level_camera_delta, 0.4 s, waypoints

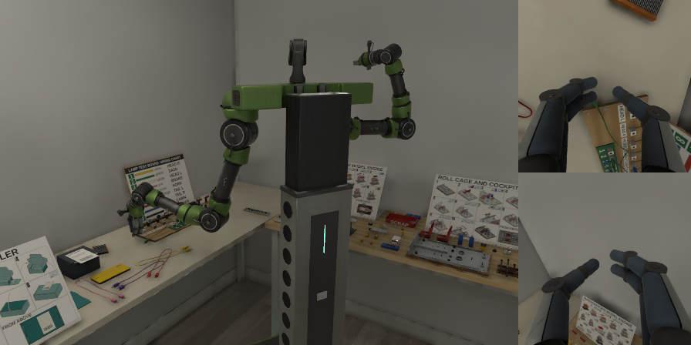R 516 -18 1992, 6 13 99, 100 -8 -5, 15, tips 0 -16 145, 12 16 147, -12 15 147. L -585 733 1670, -15 99 7, -66 -15 74, 22, tips 0 20 146, 12 -19 147, -12 -18 147. Base. Camera 804, 0 26 97, 100 1 0

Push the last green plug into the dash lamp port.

R501500500 L525520513486501485499t500500500i500500500m500501500 B500500500
